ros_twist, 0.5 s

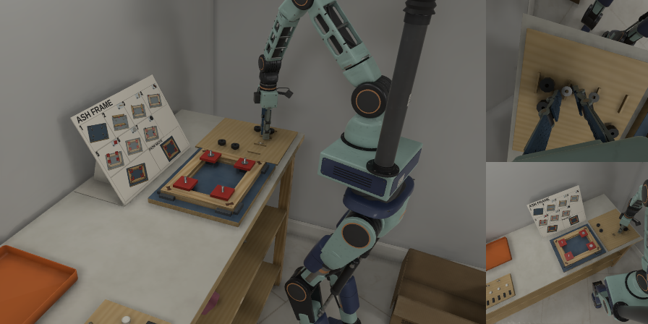R 464 -93 25, 0 0 -100, -72 69 0, 30. Base. Camera -371 1191 772, 51 -70 -50, -80 -61 4

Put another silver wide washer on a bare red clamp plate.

twist: {linear: {x: 0.000, y: 0.001, z: 0.016}, angular: {x: 0.00, y: 0.00, z: 0.00}}
gripper: {position: 0.018}
cmd_vel: {linear: {x: 0.000, y: 0.000}, angular: {z: 0.000}}
